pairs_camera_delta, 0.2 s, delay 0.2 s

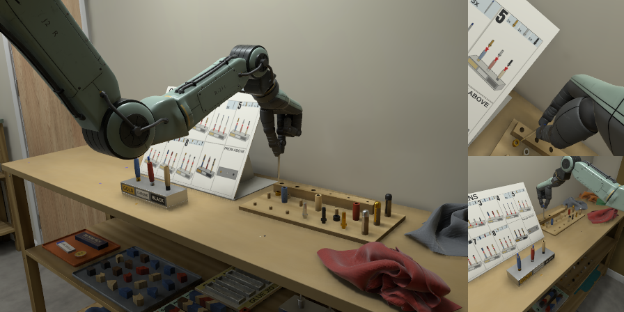R 116 -21 1139, 8 95 29, 65 -27 71, 0, tips 19 46 149, 22 65 151, 8 53 77, -13 51 68. Camera 414, -4 -97 -26

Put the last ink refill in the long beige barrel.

position x=-1 y=+13 z=+6 rotation rx=+0.0 ry=-0.1 rz=+0.1 thumb thumb_x=+2 thumb_y=+8 thumb_z=-2 index index_x=+2 index_y=-9 index_z=-3 middle middle_x=+0 middle_y=-1 middle_z=+1 ring ring_x=+0 ring_y=+0 ring_z=+0
